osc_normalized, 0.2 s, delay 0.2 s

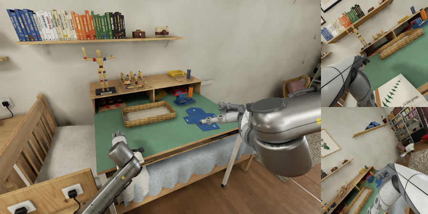R 542 -250 414, 78 53 -33, 57 -82 3, 104, tips 9 -10 133, 25 112 135, 7 113 135, -11 113 131. L 736 104 91, 34 3 -94, -91 -26 -34, 104, tips 6 39 115, 25 -142 112, 7 -143 112, -12 -143 108. Base. Head -8 29. Camera 145 -14 671, 87 -12 -48, -13 -99 0

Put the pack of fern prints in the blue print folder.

[0.000, 0.000, 0.000, 0.000, 0.000, 0.000, -1.00, 0.000, 0.000, 0.000, 0.000, 0.000, 0.000, 0.000, 0.000, 0.000, 0.000, 0.000, 0.000, -0.001, -0.001, -0.005, -0.002, -0.003, 0.004, -1.00, 0.000, 0.000, 0.000, 0.000, 0.000, 0.000, 0.000, 0.000, 0.000, 0.000, 0.000, 0.000, 0.000, 0.000, 0.000, 0.000, 0.000]
